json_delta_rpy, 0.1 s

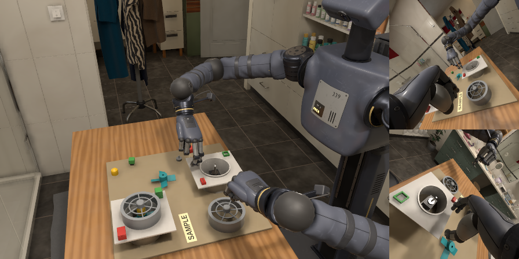R 527 -124 115, 14 2 -99, 1 100 2, 53, tips 15 13 124, 24 81 125, 6 81 125, -10 40 66, -22 39 59. L 508 172 178, 4 -45 -89, -7 89 -46, 0, tips 21 -44 80, 18 -46 124, 6 -44 74, -10 -40 66, -22 -39 60. Base. Camera 837 703 757, -31 -79 -52, -93 37 -2

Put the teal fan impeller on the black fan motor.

{"right": {"position": {"x": 10.0, "y": -5.1, "z": -4.6}, "rotation": {"roll": 0.2, "pitch": -1.3, "yaw": 3.5}, "grip": 0.56}}
